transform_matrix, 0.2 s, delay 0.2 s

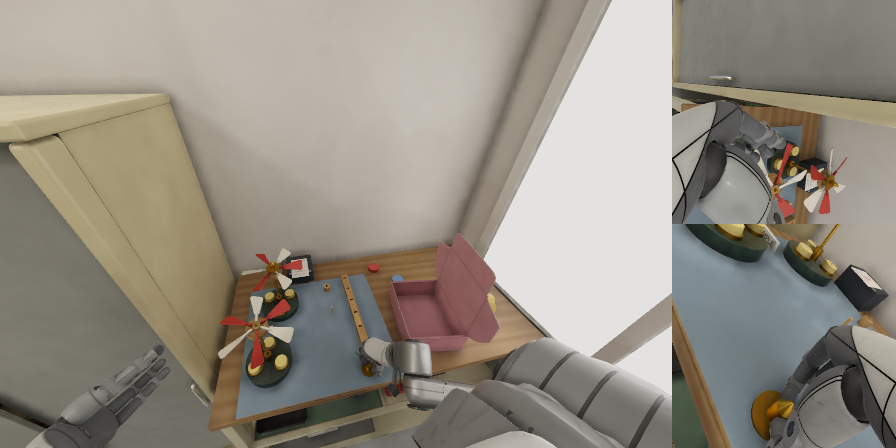R 361 -335 818, 2 0 -100, 97 24 2, 5, tips 17 35 122, 18 66 124, 7 47 80, -11 43 71. L 465 113 1212, 54 -84 -1, -45 -30 84, 104, tips 9 10 133, 25 -112 135, 6 -113 135, -11 -113 131. Base. Camera 127 -49 1625, 69 -45 -56, -55 -84 0
right matrix: -0.235 0.972 0.017 0.361 0.972 0.235 0.001 -0.335 -0.003 0.017 -1.000 0.818; gripper: 0.005; thumb: 0.017 0.035 0.122; index: 0.018 0.066 0.124; middle: 0.007 0.047 0.080; ring: -0.011 0.043 0.071
left matrix: 0.711 -0.454 0.537 0.465 0.444 -0.302 -0.843 0.113 0.545 0.838 -0.013 1.212; gripper: 0.104; thumb: 0.009 0.010 0.133; index: 0.025 -0.112 0.135; middle: 0.006 -0.113 0.135; ring: -0.011 -0.113 0.131
base: 0.000 0.000 0.000

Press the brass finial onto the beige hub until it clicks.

right matrix: -0.235 0.972 0.017 0.361 0.972 0.235 0.001 -0.335 -0.003 0.017 -1.000 0.824; gripper: 0.000; thumb: 0.018 0.047 0.118; index: 0.021 0.054 0.118; middle: 0.007 0.047 0.074; ring: -0.011 0.043 0.066
left matrix: 0.711 -0.454 0.537 0.466 0.444 -0.302 -0.843 0.113 0.545 0.838 -0.013 1.212
